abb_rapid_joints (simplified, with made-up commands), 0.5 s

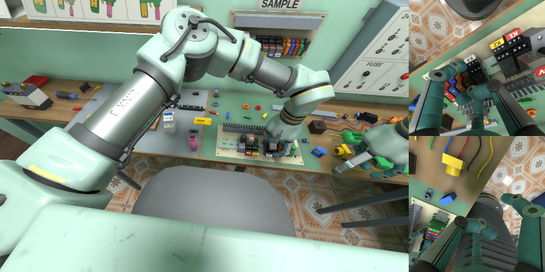R joints 107 84 -98 129 -123 118 7, 324 -402 80, 0 0 -100, -100 1 0, 78, tips 0 26 108, 50 29 147, -50 29 147. L joints 105 -19 -109 79 -94 82 158, 391 -197 27, 0 -1 -100, 1 100 -1, 44, tips 0 -27 106, 29 -12 149, -29 -11 149. Torso joints 245. Base. Head 7 55. Camera 95 6 471, 57 7 -82, 12 -99 0
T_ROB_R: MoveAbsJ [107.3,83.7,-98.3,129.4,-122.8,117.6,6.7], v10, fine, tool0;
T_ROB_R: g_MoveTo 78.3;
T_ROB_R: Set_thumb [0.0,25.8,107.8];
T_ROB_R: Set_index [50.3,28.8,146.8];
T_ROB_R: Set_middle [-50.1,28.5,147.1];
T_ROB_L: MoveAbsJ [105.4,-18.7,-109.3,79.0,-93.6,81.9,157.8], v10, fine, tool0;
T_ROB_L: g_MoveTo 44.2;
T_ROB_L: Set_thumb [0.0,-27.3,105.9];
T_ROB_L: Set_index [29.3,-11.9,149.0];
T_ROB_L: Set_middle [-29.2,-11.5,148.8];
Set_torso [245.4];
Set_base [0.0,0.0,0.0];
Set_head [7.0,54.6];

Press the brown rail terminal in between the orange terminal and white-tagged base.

T_ROB_R: MoveAbsJ [107.3,83.7,-98.3,129.1,-122.7,117.6,6.5], v10, fine, tool0;
T_ROB_R: g_MoveTo 78.6;
T_ROB_R: Set_thumb [0.0,25.7,105.1];
T_ROB_R: Set_index [50.3,28.4,146.9];
T_ROB_R: Set_middle [-49.8,28.5,147.3];
T_ROB_L: MoveAbsJ [105.0,-18.9,-109.7,78.8,-93.7,81.6,157.9], v10, fine, tool0;
T_ROB_L: g_MoveTo 29.9;
T_ROB_L: Set_thumb [0.0,-27.1,107.3];
T_ROB_L: Set_index [14.3,-10.8,146.0];
T_ROB_L: Set_middle [-14.6,-10.2,145.8];
Set_base [0.0,-0.1,0.0];
